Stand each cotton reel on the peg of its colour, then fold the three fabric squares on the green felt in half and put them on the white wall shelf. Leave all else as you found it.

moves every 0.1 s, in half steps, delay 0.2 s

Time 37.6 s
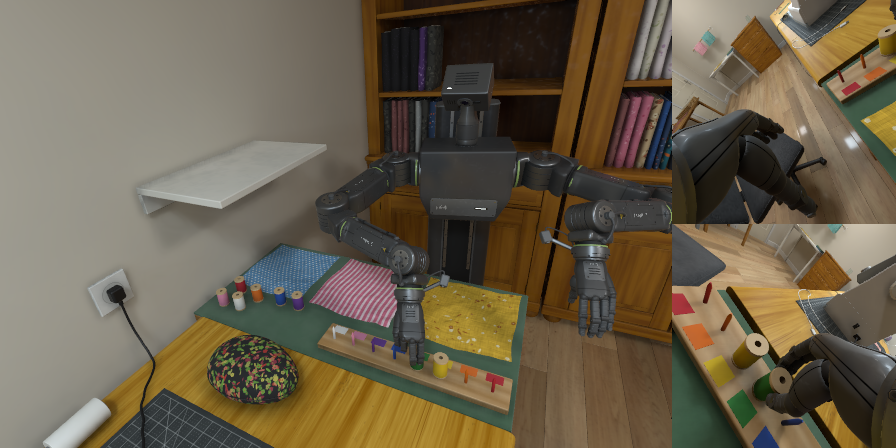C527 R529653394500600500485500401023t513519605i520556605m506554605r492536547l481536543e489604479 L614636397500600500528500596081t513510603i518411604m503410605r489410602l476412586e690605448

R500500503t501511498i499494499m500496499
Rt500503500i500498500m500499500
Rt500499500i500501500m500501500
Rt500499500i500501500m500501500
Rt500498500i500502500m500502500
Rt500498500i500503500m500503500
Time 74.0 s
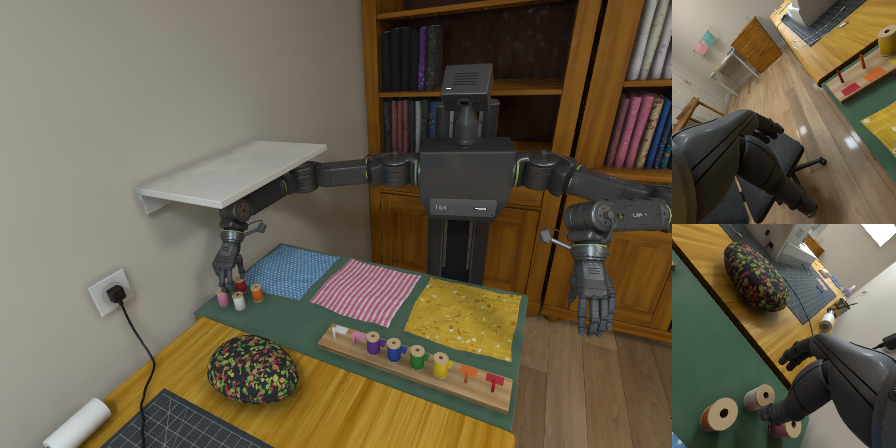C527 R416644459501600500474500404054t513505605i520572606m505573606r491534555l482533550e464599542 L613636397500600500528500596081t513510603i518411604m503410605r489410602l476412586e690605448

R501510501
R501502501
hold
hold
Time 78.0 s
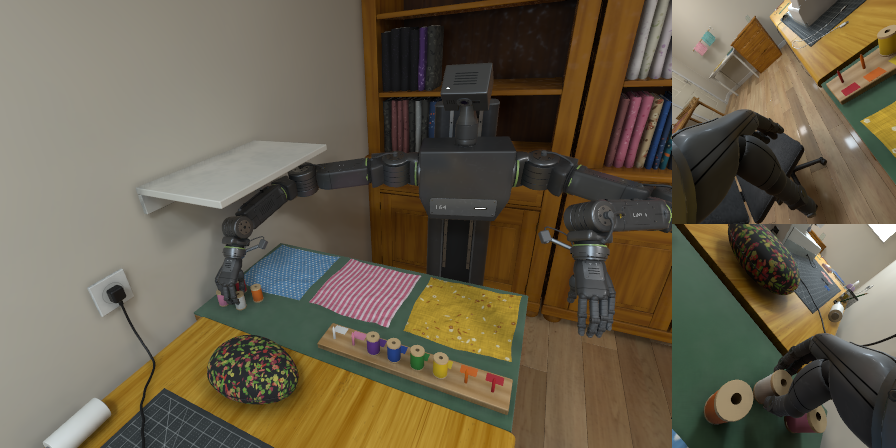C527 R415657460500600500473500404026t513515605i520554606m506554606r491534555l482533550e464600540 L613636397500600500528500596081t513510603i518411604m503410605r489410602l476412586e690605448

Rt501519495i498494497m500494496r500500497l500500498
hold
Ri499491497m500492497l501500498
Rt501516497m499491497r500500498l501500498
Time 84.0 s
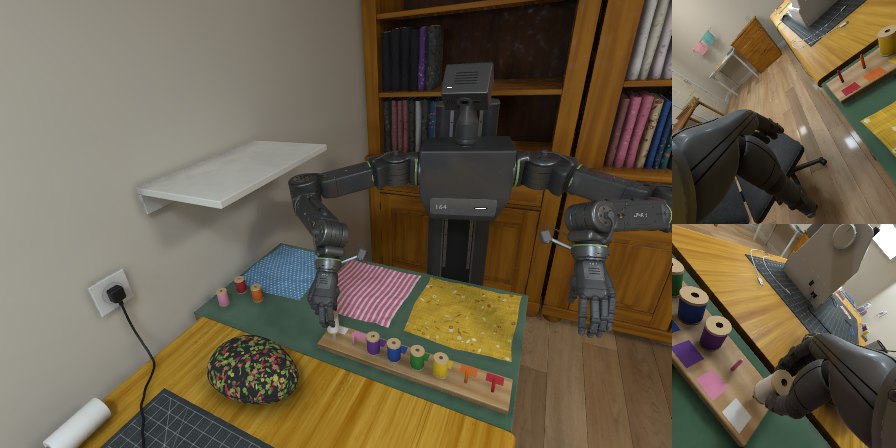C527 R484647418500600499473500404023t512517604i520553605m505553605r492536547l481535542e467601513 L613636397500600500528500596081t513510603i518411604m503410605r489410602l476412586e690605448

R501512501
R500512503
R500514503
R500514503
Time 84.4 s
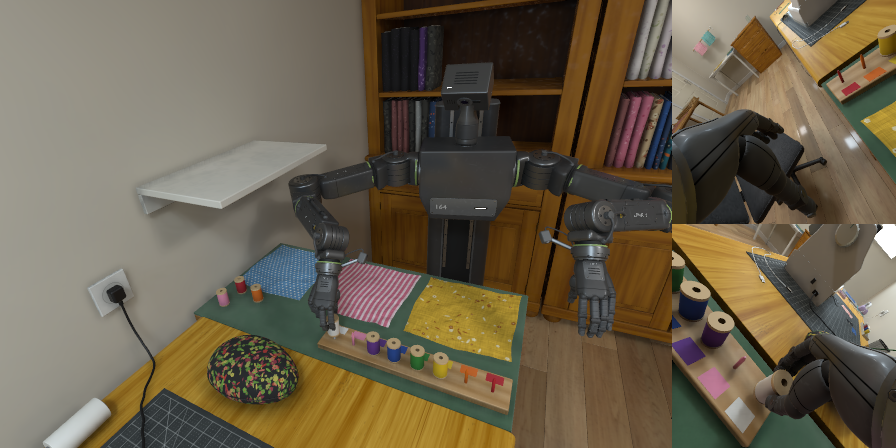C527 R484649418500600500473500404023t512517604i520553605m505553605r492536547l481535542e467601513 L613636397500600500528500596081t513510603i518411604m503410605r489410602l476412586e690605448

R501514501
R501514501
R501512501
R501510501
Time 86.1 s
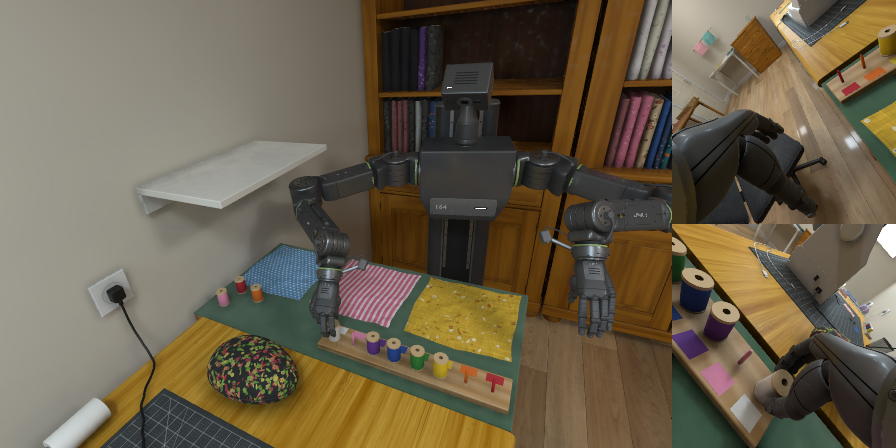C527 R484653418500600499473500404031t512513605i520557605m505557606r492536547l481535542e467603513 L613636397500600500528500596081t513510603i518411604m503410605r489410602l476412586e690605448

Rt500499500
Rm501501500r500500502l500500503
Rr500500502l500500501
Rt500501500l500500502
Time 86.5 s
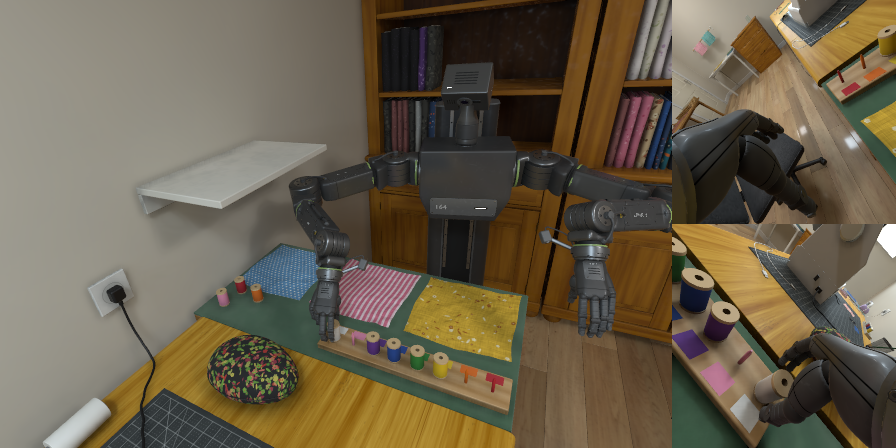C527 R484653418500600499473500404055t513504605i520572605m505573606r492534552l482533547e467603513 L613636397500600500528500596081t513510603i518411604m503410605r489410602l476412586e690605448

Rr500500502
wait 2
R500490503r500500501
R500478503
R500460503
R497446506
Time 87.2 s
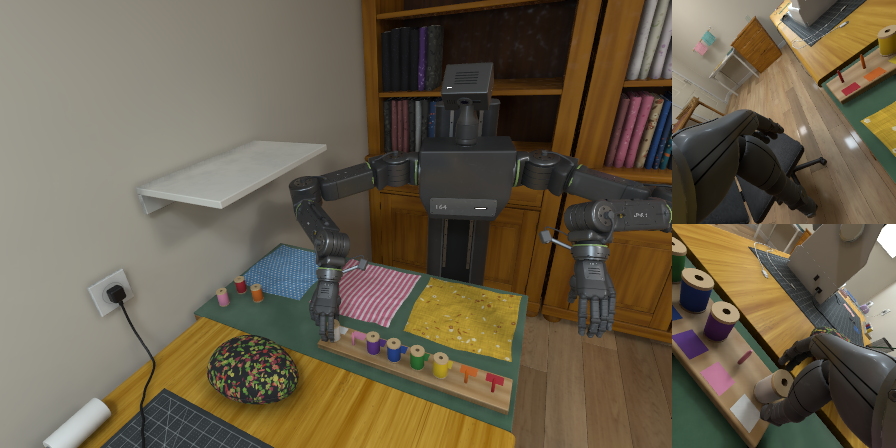C527 R484653418500600499473500404054t512506605i520572605m506572606r492534555l482533550e467603513 L613636397500600500528500596081t513510603i518411604m503410605r489410602l476412586e690605448

R482440516500502500500
R465442532500504500500
R443458553500506500500
R422476569500508500500
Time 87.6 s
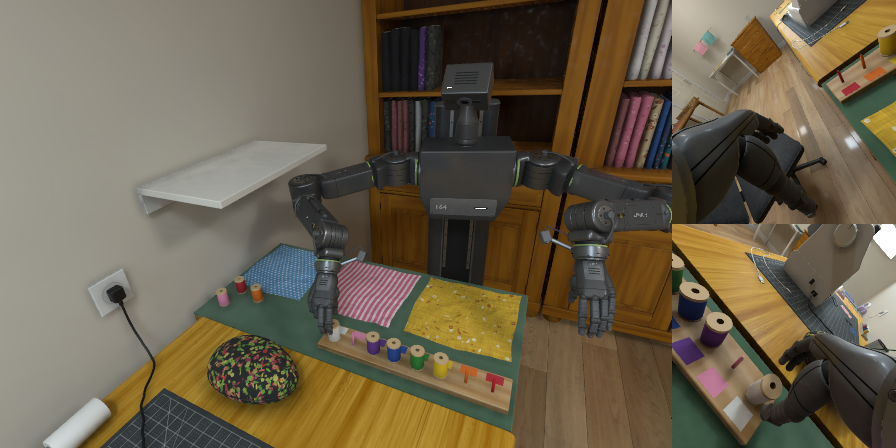C527 R483646419500600499473499404054t512506605i520572605m506572606r492534555l482533550e467601514 L613636397500600500528500596081t513510603i518411604m503410605r489410602l476412586e690605448

R410490580500510500500
R406496584501512501500
R404498585501512501500
R404498585501512501500
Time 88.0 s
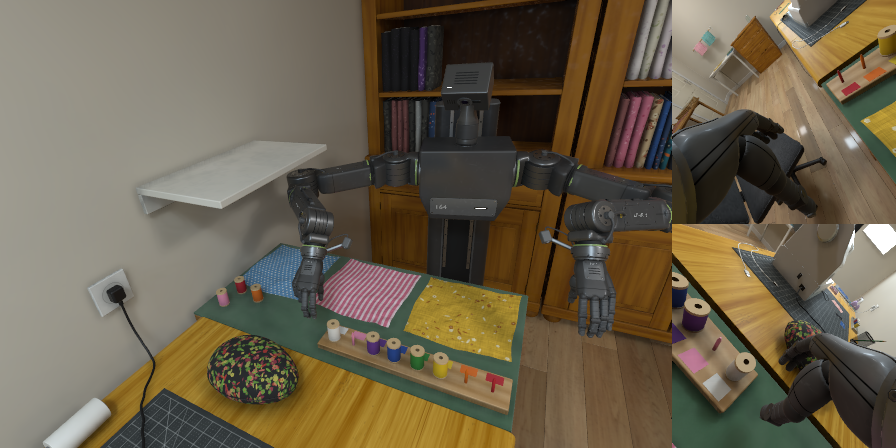C527 R473641428500600499469499405054t512506605i520572605m506572606r492534555l482533550e464599525 L613636397500600500528500596081t513510603i518411604m503410605r489410602l476412586e690605448

R404500585500512500500
R404500585500512500500
R404500585500512500500
R404498585501512501500
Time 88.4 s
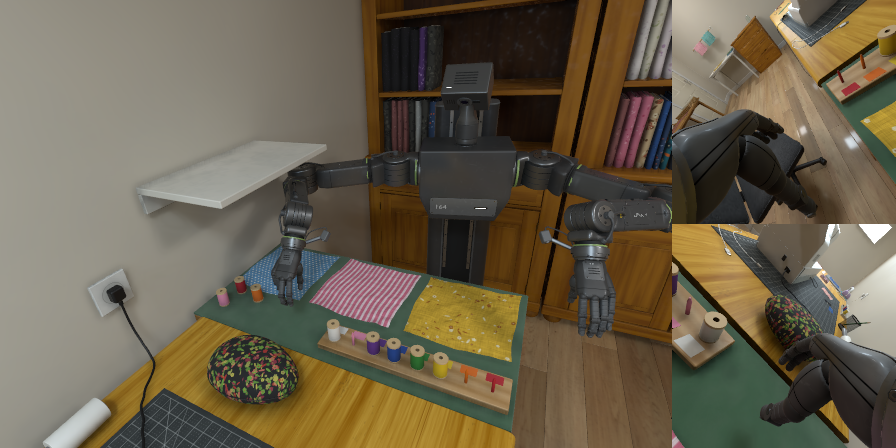C527 R458641440500600499464499407054t512506605i520572605m506572606r492534555l482533550e463598538 L613636397500600500528500596081t513510603i518411604m503410605r489410602l476412586e690605448

R404498585501512501500
R404500585501512501500
R409500581500512500500
R418502573500510500500
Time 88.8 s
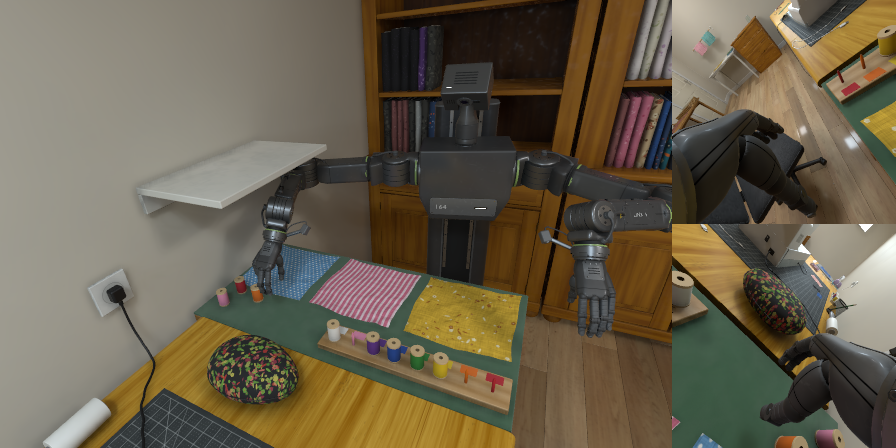C527 R444642453500600500458500409054t512506605i520572605m506572606r492534555l482533550e464596549 L613636397500600500528500596081t513510603i518411604m503410605r489410602l476412586e690605448

R434514561e506500530
R451528545e503504519
R470536530e501506510
R485532516e500504500
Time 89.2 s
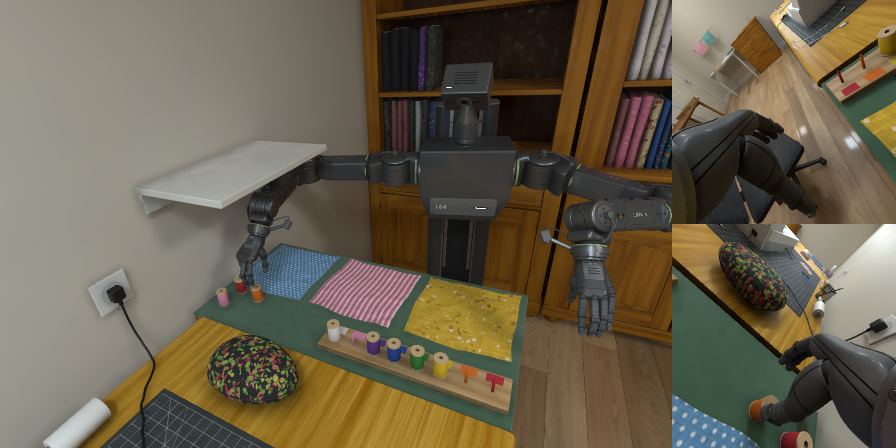C527 R430642464500600500453500412054t512506605i520572605m506572606r492534555l482533550e466595556 L613636397500600500528500596081t513510603i518411604m503410605r489410602l476412586e690605448

R494524508e499502499
R500512503e499502496
Re499502496
hold
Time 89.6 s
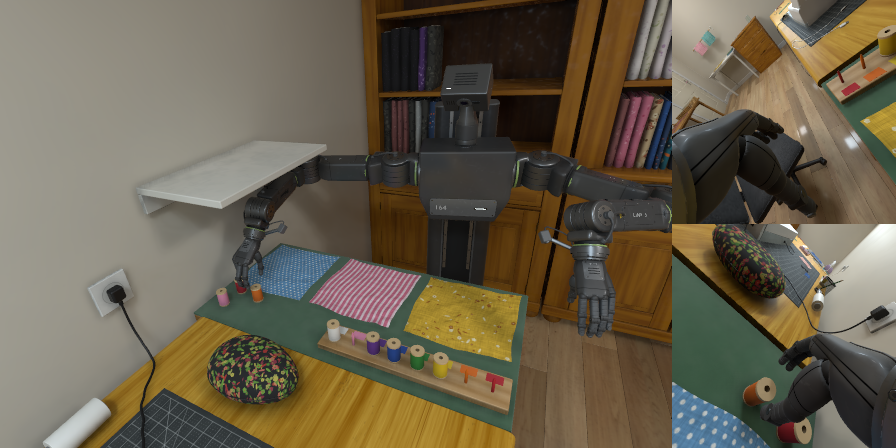C527 R426648468500600500452500412054t512506605i520572605m506572606r492534555l482533550e466596557 L613636397500600500528500596081t513510603i518411604m503410605r489410602l476412586e690605447

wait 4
R503498500
hold
hold
hold
R504506502
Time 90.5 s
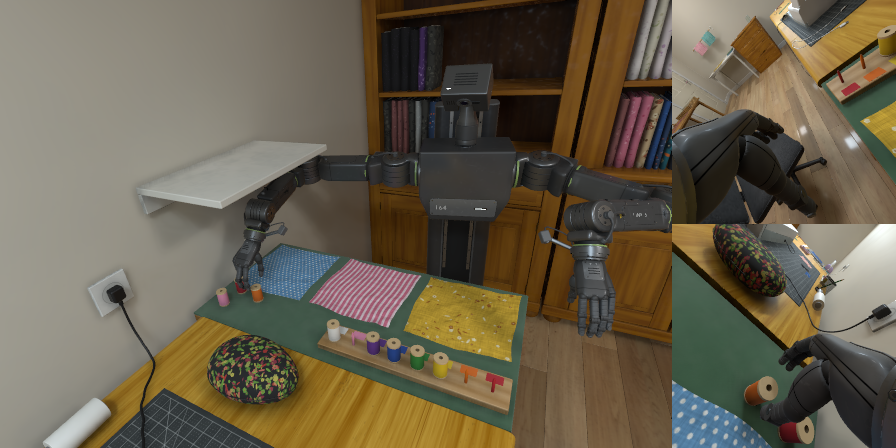C527 R426648468500600500452500412054t512506605i520572605m506572606r492534555l482533550e466596557 L613636397500600500528500596081t513510603i518411604m503410605r489410602l476412586e690605447

R504516502
R504530502
R503536500
R503538500
R503534500
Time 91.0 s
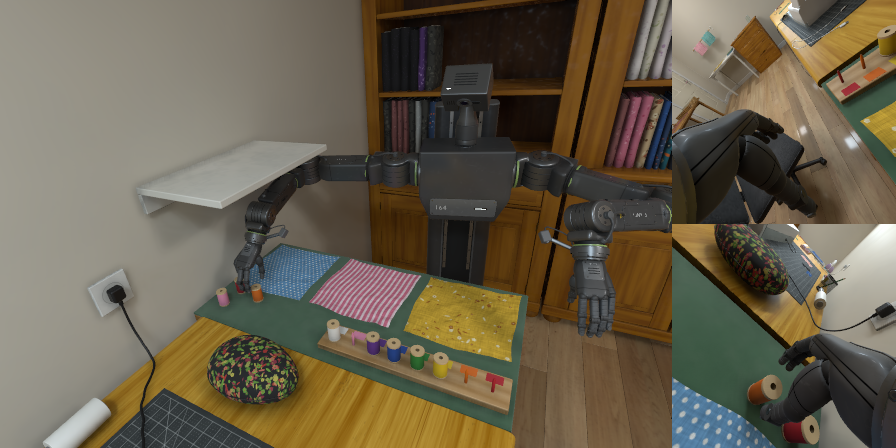C527 R427651468500600500452500412054t512506605i520572605m506572606r492534555l482533550e466596557 L613636397500600500528500596081t513510603i518411604m503410605r489410602l476412586e690605447

R501522501
hold
R501504501
hold
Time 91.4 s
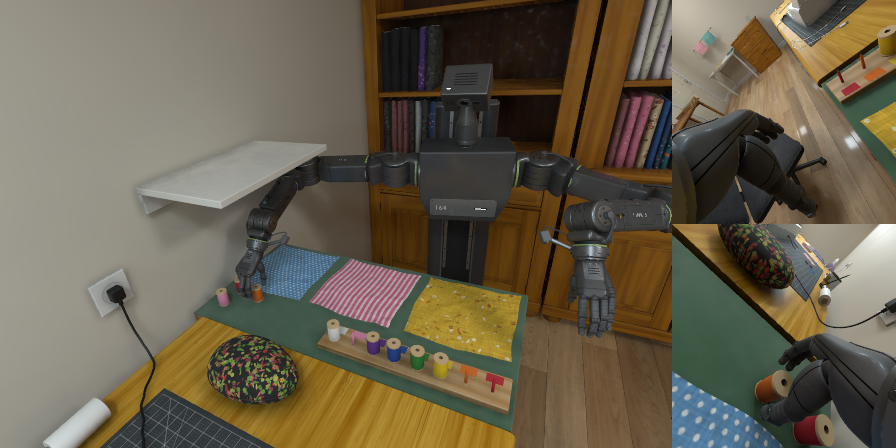C527 R427656468500600500453500412054t512506605i520572605m506572606r492534555l482533550e466597556 L613636397500600500528500596081t513510603i518411604m503410605r489410602l476412586e690605447

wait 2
Rt500502500i500497500m500497500
Rt500505500i500495500m500495500
Rm500495500
Rt500504500i500495500m500494500
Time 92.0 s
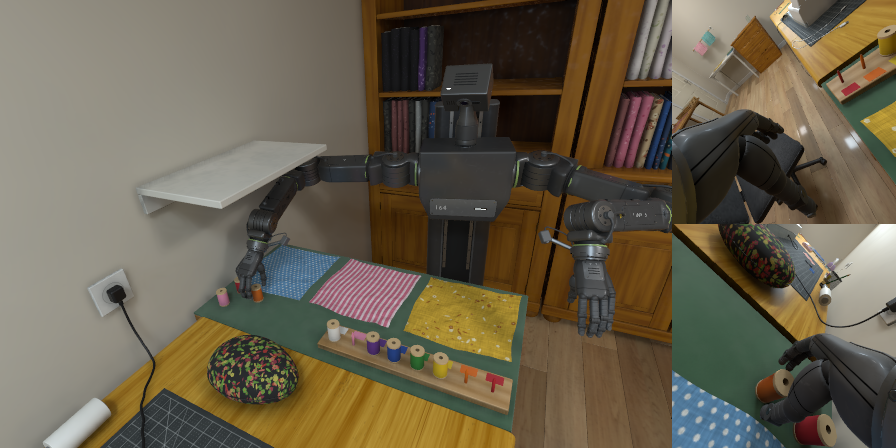C527 R427657468500600500452500412053t512506605i520572605m506572606r492534555l482533550e466597556 L613636397500600500528500596081t513510603i518411604m503410605r489410602l476412586e690605447

Rt500504500i500495500m500494500
Rt500504500i500495500m500494500
Rt500504500i500495500m500494500
Rt500504500i500495500m500494500
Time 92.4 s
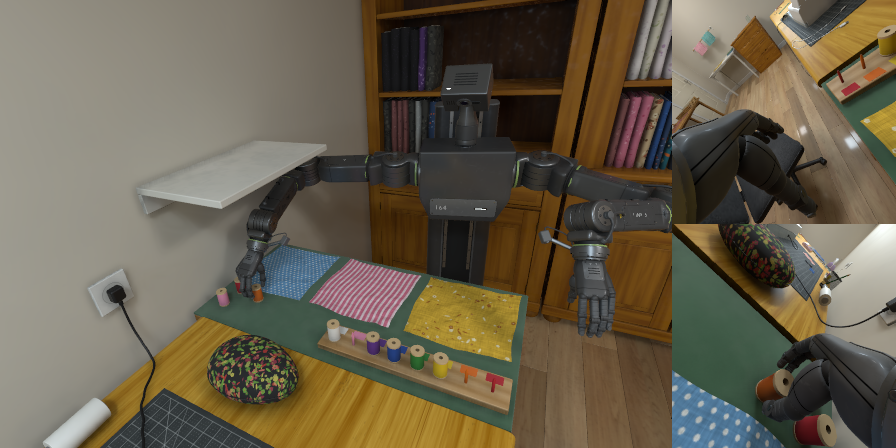C527 R427657468500600500452500412041t512511605i520565605m506565606r492534555l482533550e466597556 L613636397500600500528500596081t513510603i518411604m503410605r489410602l476412586e690605447

Rt500504500i500495500m500494500
Rt500505500i500495500m500494500
Rt500505500i500495500m500494500
Rt500500499i500495500m500499499
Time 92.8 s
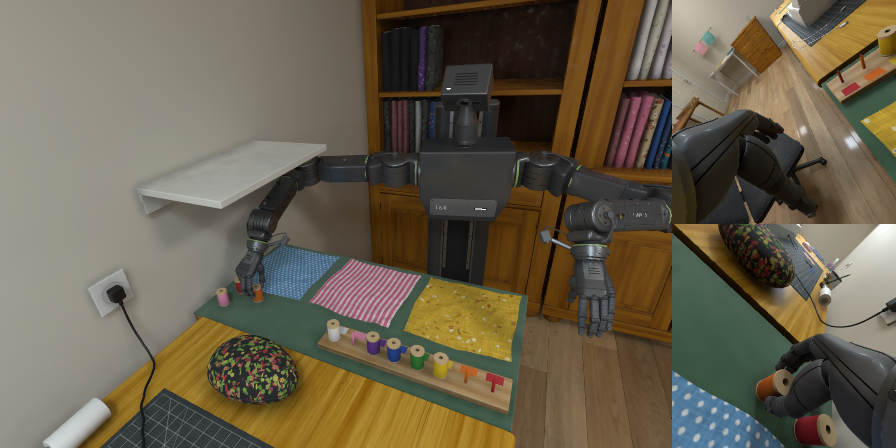C527 R427657468500600500452500412030t513516605i520559605m506557606r492534555l482533550e466597556 L613636397500600500528500596081t513510603i518411604m503410605r489410602l476412586e690605447

Ri500494500
Rt500505499i499499499m500496498
Rt501512499i499498499m499493499r500500499l500500499
Rt501515498i499497499m499492498r500500497l501500498
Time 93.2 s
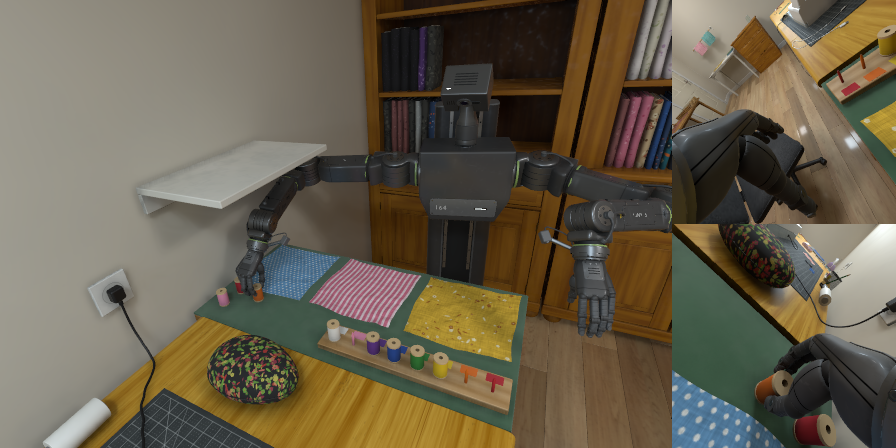C527 R427657468500600500452500412027t513515604i520554606m506556606r492534555l482533550e466597556 L613636397500600500528500596081t513510603i518411604m503410605r489410602l476412586e690605447

hold
Ri499495499l501500498
Rm500492497r500500498l500500498
Rr500500498l500500498
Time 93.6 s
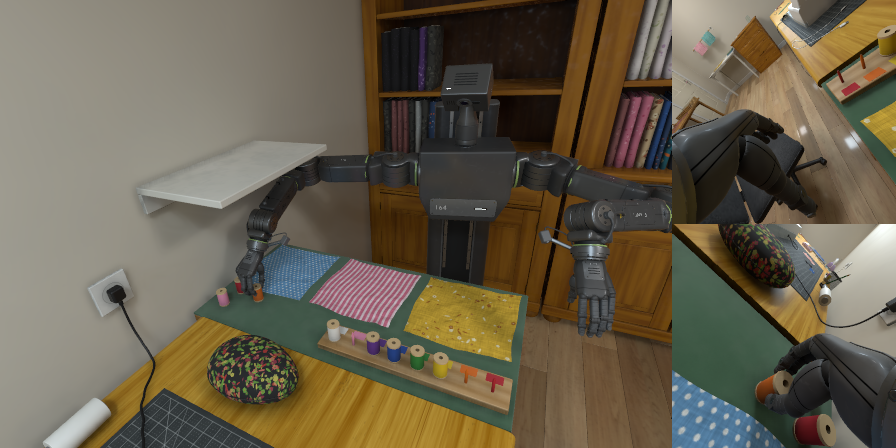C527 R427657468500600500452500412024t513518605i520554606m505555606r492534553l483533548e466597556 L613636397500600500528500596081t513510603i518411604m503410605r489410602l476412586e690605447

hold
Rr500500498l500500498
hold
R501498501
R501490501t500512498r500501498l500501498
R501482501
R501472501
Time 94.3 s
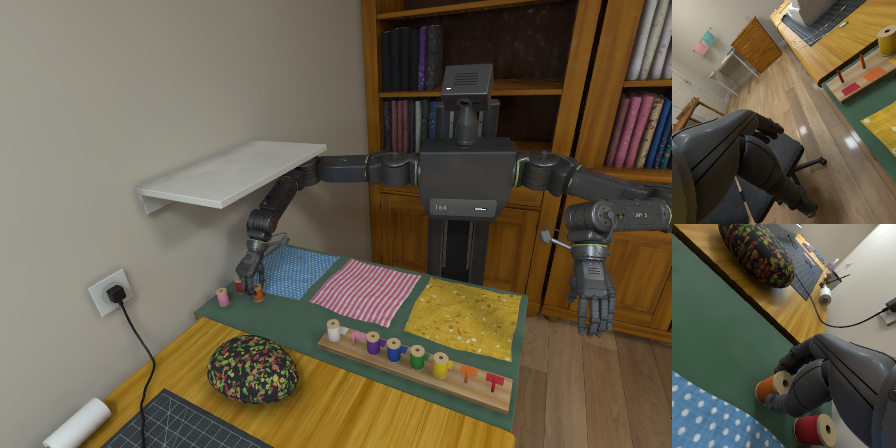C527 R427656468500600500452500412024t513518605i519554605m505555606r492534549l482533544e466597556 L613636397500600500528500596081t513510603i518411604m503410605r489410602l476412586e690605447

R501462501
R501452501i500496499r499501499l500501499
R503444500
R507436499
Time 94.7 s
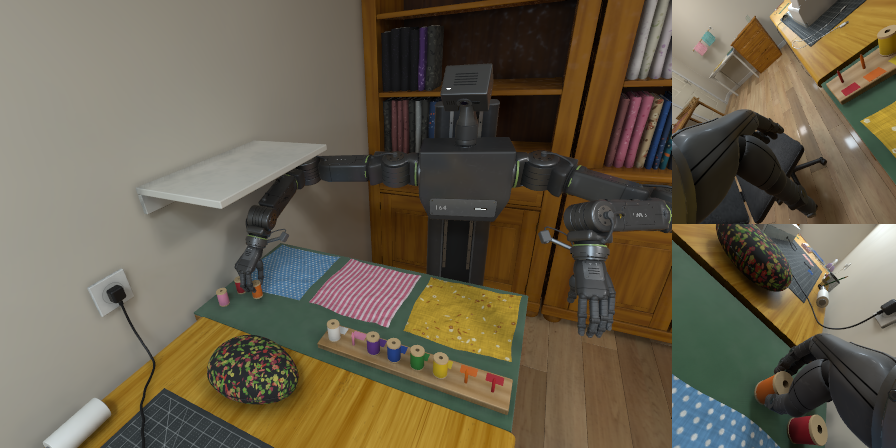C527 R427653468500600500452500412024t513518605i519554605m505555606r492535548l482534543e466596556 L613636397500600500528500596081t513510603i518411604m503410605r489410602l476412586e690605447

R514432492
R533442480
R552456465
R574474451500498500500
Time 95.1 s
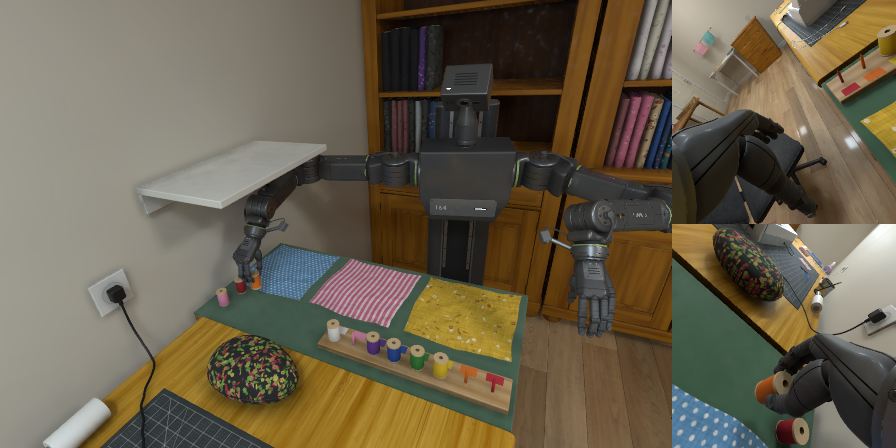C527 R428644467500600500452500412024t513518605i520554605m505555606r491535547l482535542e466596557 L613636397500600500528500596081t513510603i518411604m503410605r489410602l476412586e690605447

R586484443500496500500t499513497m500491496r500501500
R596492436500492500500t499515496i499495498
R602494434500490500500t500516496m500490496
R605496431500490500500t500517496i499495498
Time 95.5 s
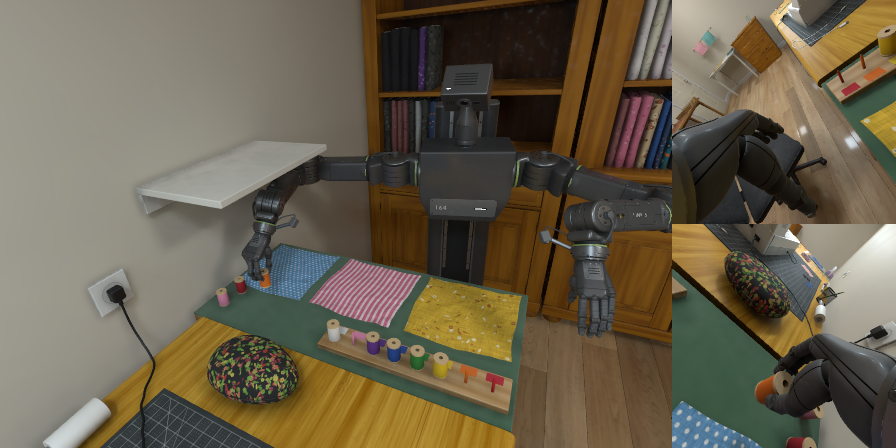C527 R438639460500600500453500412024t512518605i520554605m505555606r491536547l482535542e466596555 L613636397500600500528500596081t513510603i518411604m503410605r489410602l476412586e690605447

R608496431500488500500t501517496e490504439
R608496431500488500500m499489496e492502432 Le501494499
R606496429499488499500e493500428
R606496429500488500500 Le500506500
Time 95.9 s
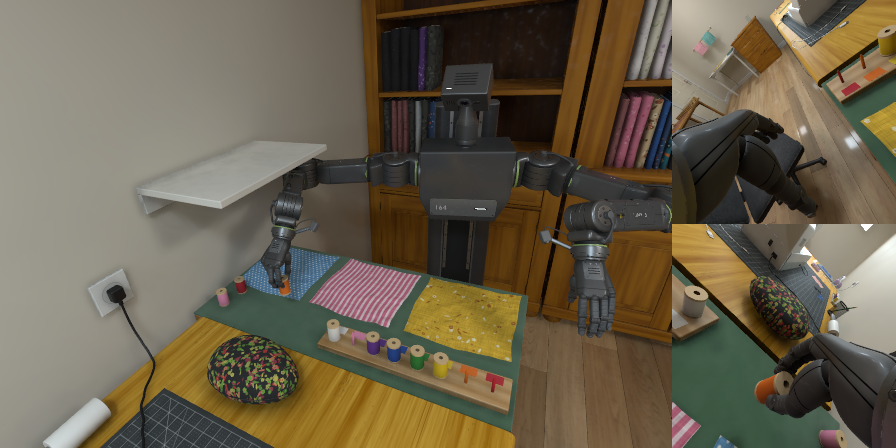C527 R454639449499600500458500409023t512518605i520553605m506555606r491536547l482535542e464597547 L613636397500600500528500596081t513510603i518411604m503410605r489410602l476412586e690605447

R606494429500488500500
R606494429500488500500
R608496431499488499500
R608496431499488499500
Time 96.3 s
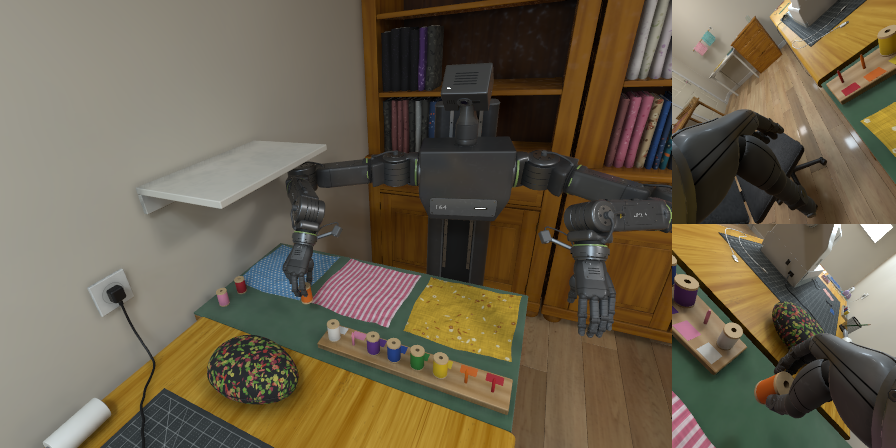C527 R470639438499600501464500407023t512518605i520553605m505555606r491536547l482535542e463597536 L613636397500600500528500596081t513510603i518411604m503410605r489410602l476412586e690605448

R608496431499488499500
R606496429500488500500
R606496429500488500500e527500399
R606496429499488501500
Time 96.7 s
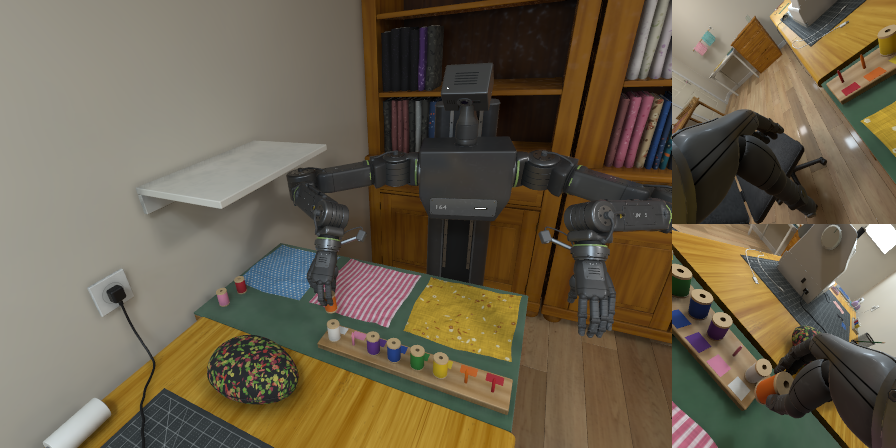C527 R486638427500600500470500405023t512518605i520553605m505555606r491536547l482535542e465598522 L613636397500600500528500596081t513510603i518411604m503410605r489410602l476412586e690605448

R606496429497488500500
R608496431497488500500
R608496431499488499500
R608496431500488500500
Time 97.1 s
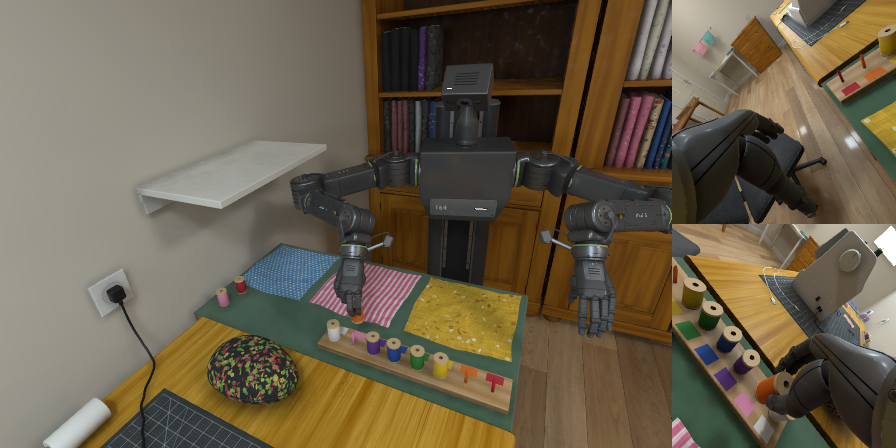C527 R502638416500600500476500403023t512518605i520553605m505555606r491536547l482535542e469598507 L613636397500600500528500596081t513510603i518411604m503410605r489410602l476412586e690606448

R606496429500488500500e564494404
R605496431500488500500
R605496431499488499500
R602494434497488500500
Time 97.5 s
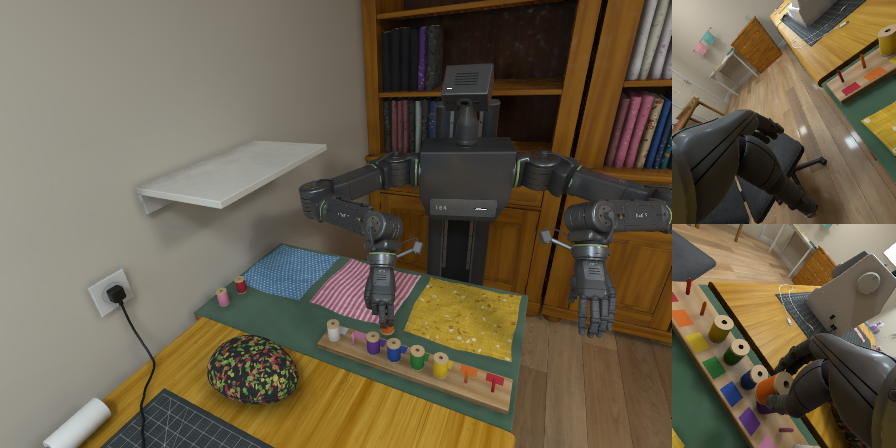C527 R518638405500600501482501402023t512518605i520553605m505555606r491536547l482535542e477599492 L613636397500600500528500596081t513510603i518411604m503410605r489410602l476412586e690606448

R600496435497488500500t502516496m500488495
R595496440497490500500
R587496444500492500500
R580498448500494500500
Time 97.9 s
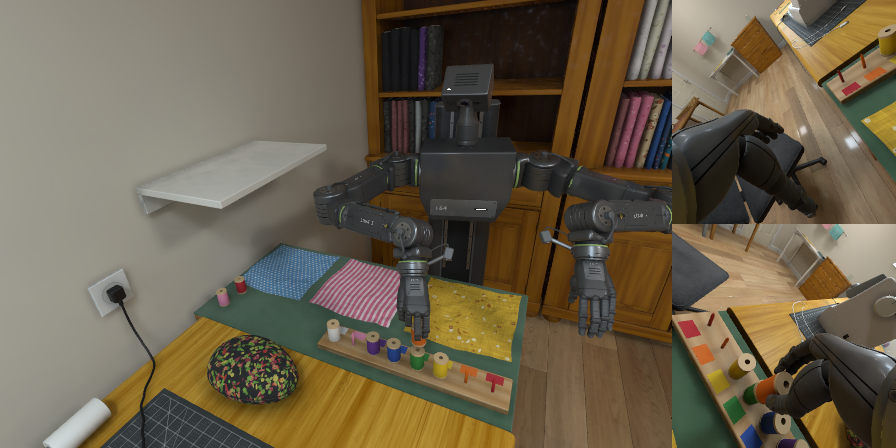C527 R534637394500600500488500401023t512518605i520553605m506555606r491536547l482535542e488598479 L613636397500600500528500596081t513510603i518411604m503410605r489410602l476412586e690606448

R571498453e574492451
R564500460
R555502466
R544510474497500500500
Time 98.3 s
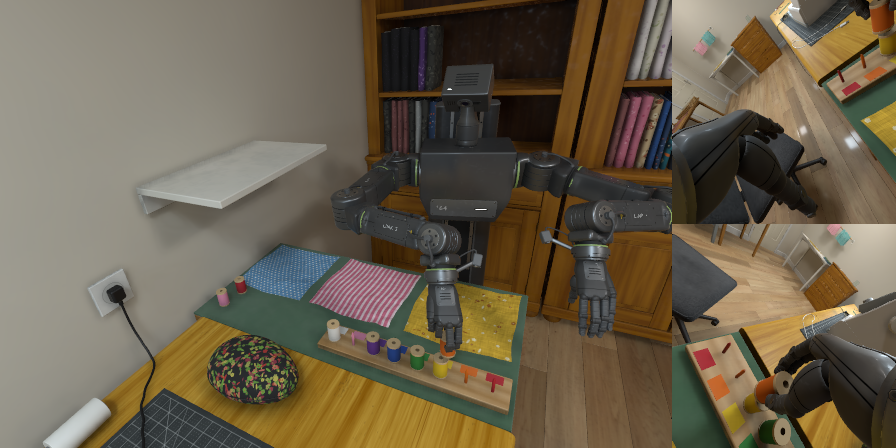C527 R546637386500600501492501400023t513518605i520553605m506554606r491536547l482535542e500598470 L614636397500600500528500596081t513510603i518411604m503410605r489410602l476412586e690606448

R532518479
R519524488
R512524495
hold
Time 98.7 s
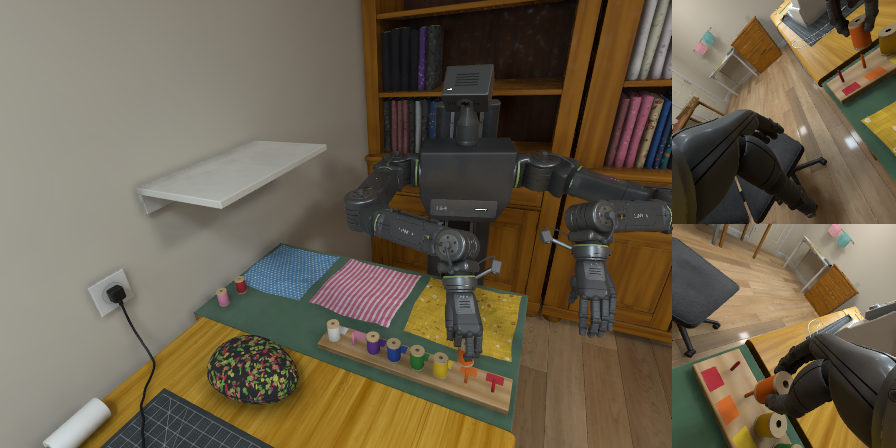C527 R553639382500600501492501400023t513518605i520553605m506554606r491536547l482535542e508598466 L614636397500600500528500596081t513510603i518411604m503410605r489410602l476412586e690606448

hold
hold
hold
Ri500496499m499488494
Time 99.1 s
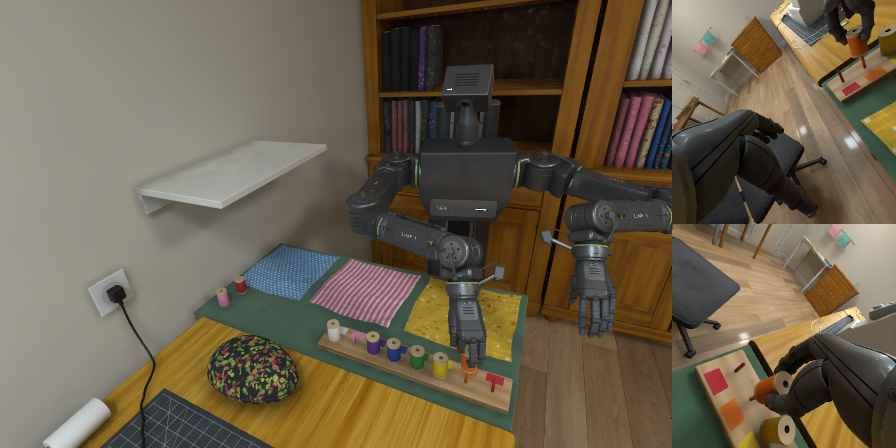C527 R554642381500600500492500400023t513518605i520553605m506554606r491536547l482535542e510600465 L614636397500600500528500596081t513510603i518411604m503410605r489410602l476412586e690606448

hold
hold
hold
R497500503
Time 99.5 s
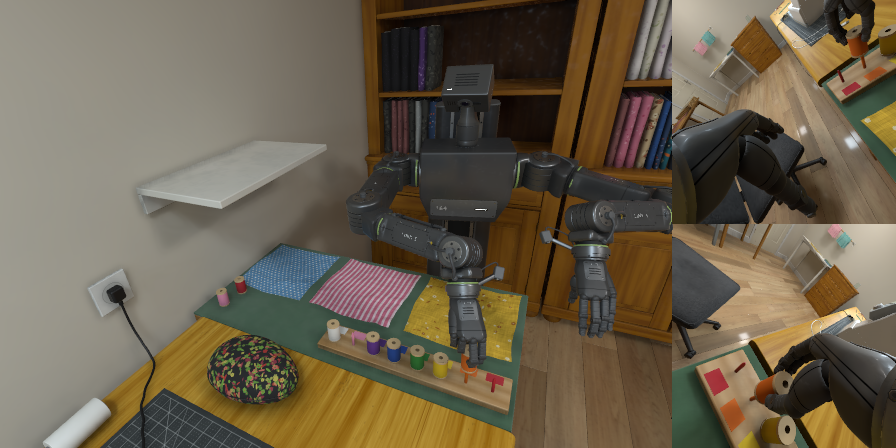C527 R554642381500600500492500400023t513517605i520553605m506554605r491536547l482535542e510600465 L614636397500600500528500596081t513510603i518411604m503410605r489410602l476412586e690606448

R496500504
hold
R496498504
hold
hold
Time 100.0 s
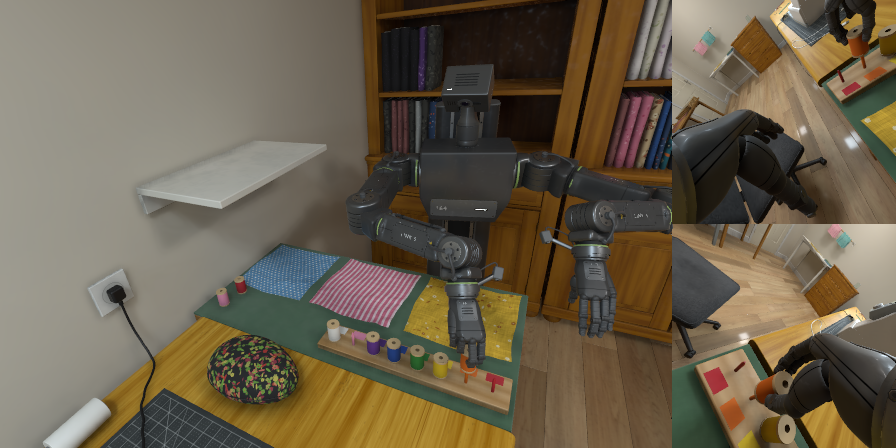C527 R554642381500600500492500400023t513517605i520553605m506554605r491536547l482535542e510600466 L614636397500600500528500596081t513510603i518411604m503410605r489410602l476412586e690606448

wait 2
R499500501
R499502501
R499506501
R499510501
R499512501
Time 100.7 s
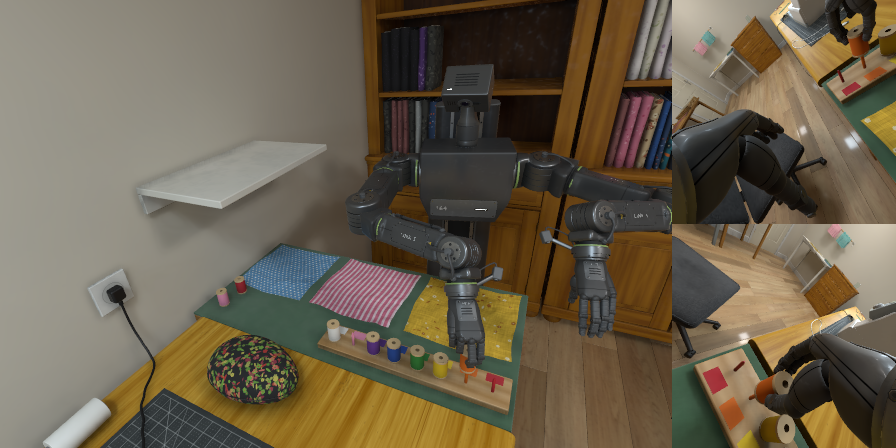C527 R553642381500600500492500400023t513517605i520553605m506554605r491536547l482535542e509600466 L614636397500600500528500596081t513510603i518411604m503410605r489410602l476412586e690606448

R500514503
R500514503
R498514504
R498514504
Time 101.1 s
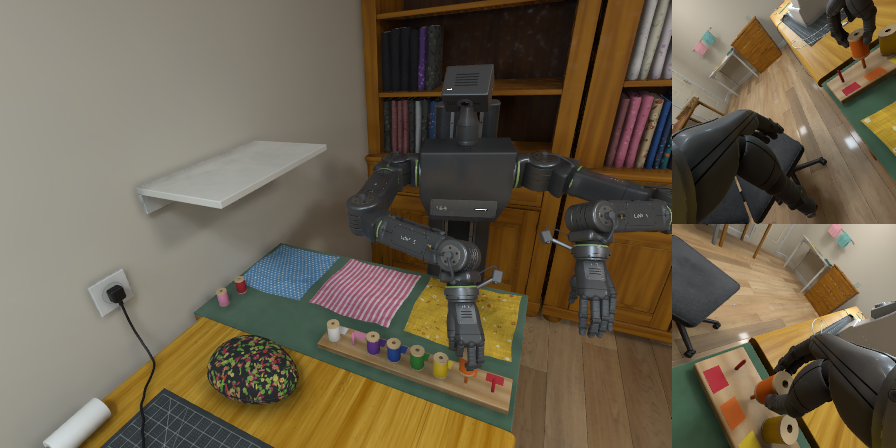C527 R553644381500600500492500400023t513517605i520553605m506554605r491536547l482535542e510601466 L614636397500600500528500596081t513510603i518411604m503410605r489410602l476412586e690606448

R498514504
R500514503
R499512501
R499512501
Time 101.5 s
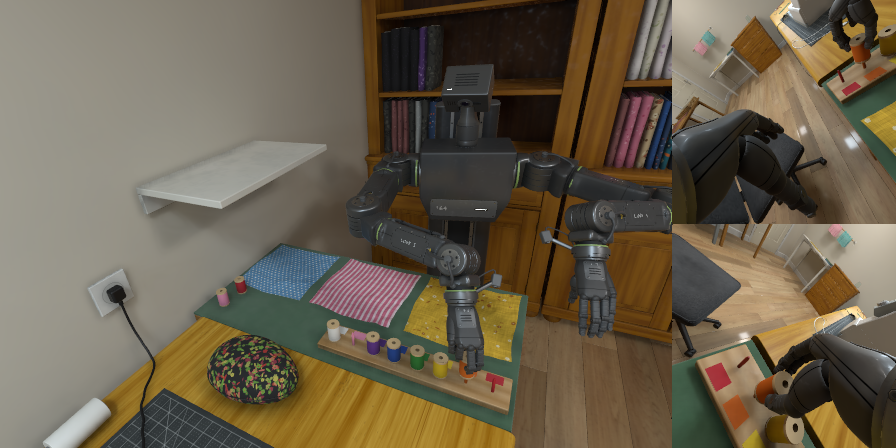C527 R553647381500600500492500400023t513517605i520553605m506554605r491536547l482535542e509602466 L614636397500600500528500596081t513510603i518411604m503410605r489410602l476412586e690606448

R499512501
R500514503
R500514503
R500514503
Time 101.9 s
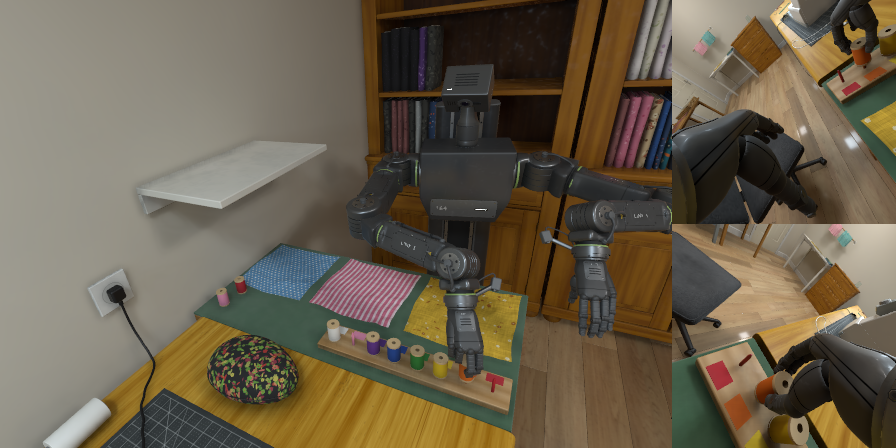C527 R553649381500600500492500400023t513517605i520553605m506554605r491536547l482535542e510604466 L614636397500600500528500596081t513510603i518411604m503410605r489410602l476412586e690606448

R500512503
R500512503t499517496i499497500
R500512503
R500510503
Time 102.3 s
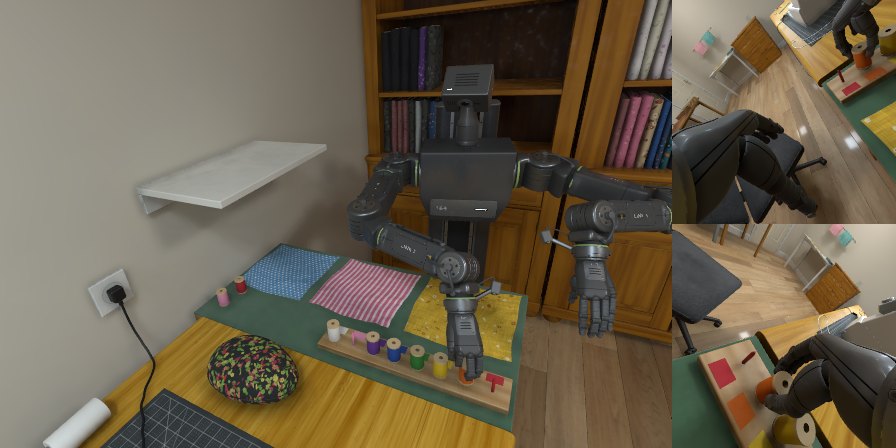C527 R553651381500600500492500400023t513517605i520553605m506554605r491536547l482535542e510605466 L614636397500600500528500596081t513510603i518411604m503410605r489410602l476412586e690606448

R497508503
hold
R497502503
hold
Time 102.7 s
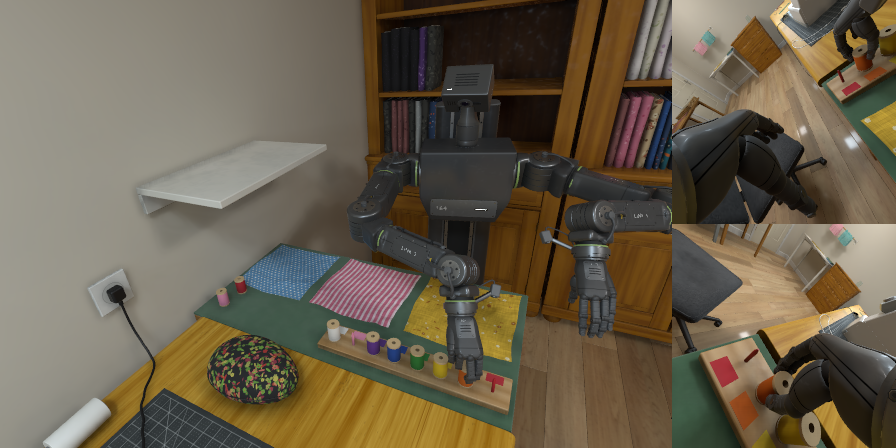C527 R553653381500600500492500400023t512518604i520553606m506554605r491536547l482535542e510606466 L614636397500600500528500596081t513510603i518411604m503410605r489410602l476412586e690606448

hold
Rt500508499i500498500m499494498
Rt500501500i500500501m500499500
Rt500499500i500501500m500501500
Rt500499500i500502500m500502500
Rt500498500i500502499m500502500
Rt500497500i500503500m500503500
Rt500492500i500511500m500510500r500498502l500498502
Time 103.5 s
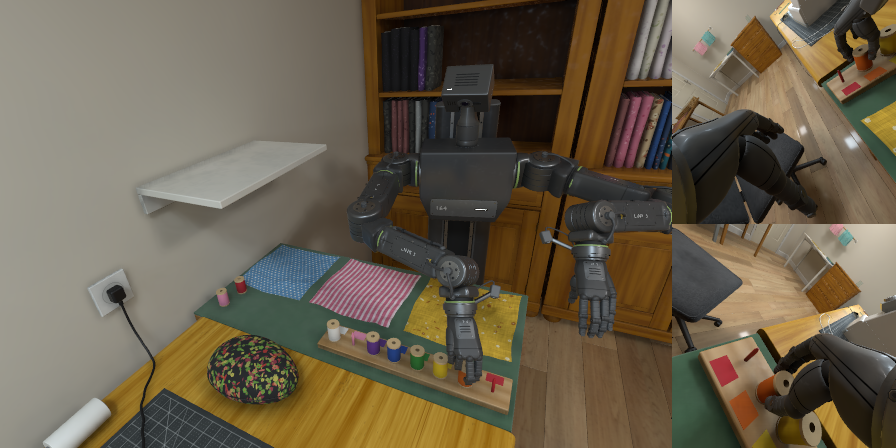C527 R553653381500600500492500400028t512515605i520555606m506557605r491536547l482535542e510606466 L614636397500600500528500596081t513510603i518411604m503410605r489410602l476412586e690606448

Rt500489500i500516500m500514500r500498503l500498504
Rm500513500r500498506l500499503
Rt501497499i500508499l501500505
Rt501500500m499503500l501500504
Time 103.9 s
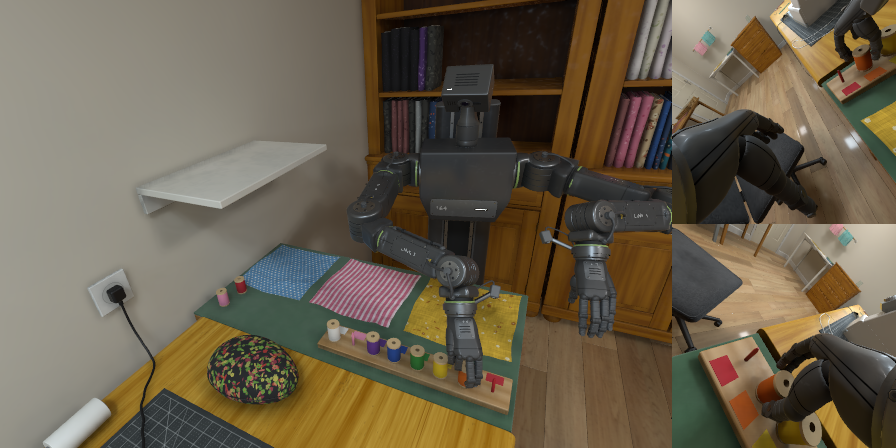C527 R553653381500600500492500400048t512507605i520568606m506568606r491534550l481533545e510606466 L614636397500600500528500596081t513510603i518411604m503410605r489410602l476412586e690606448

Rr500500502
Rr500500502
Rl500500501
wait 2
R500492503
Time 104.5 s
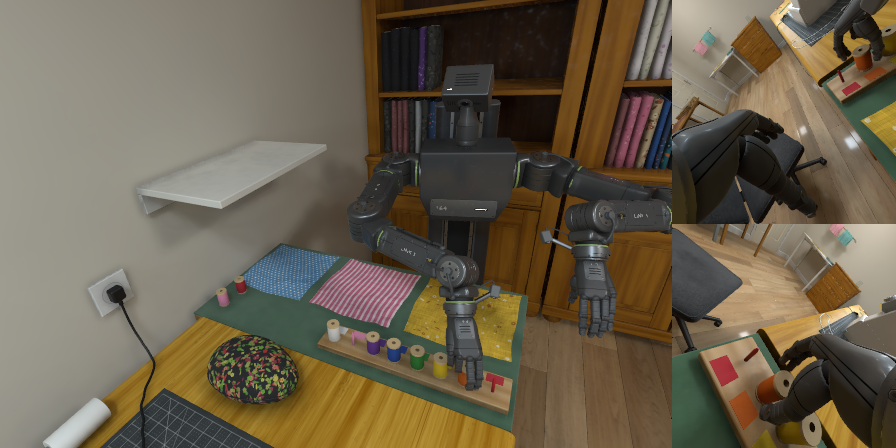C527 R553653381500600500492500400054t513505605i520573605m505573606r491534555l482533550e510606466 L614636397500600500528500596081t513510603i518411604m503410605r489410602l476412586e690606448

R500484503
R500472503
R500464503
R497454503
R493450507e493470501
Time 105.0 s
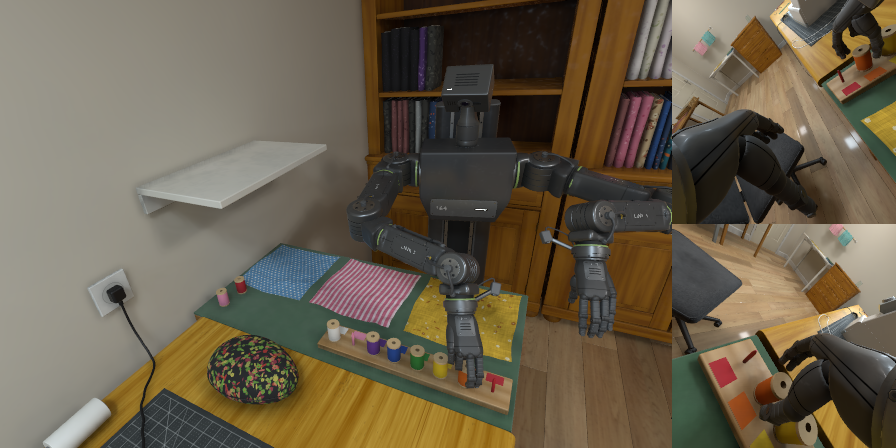C527 R553651381500600500492500400054t513505605i520573605m505573606r491534555l482533550e510605466 L614636397500600500528500596081t513510603i518411604m503410605r489410602l476412586e690606448

R478452515
R462458524
R443470533
R430482540
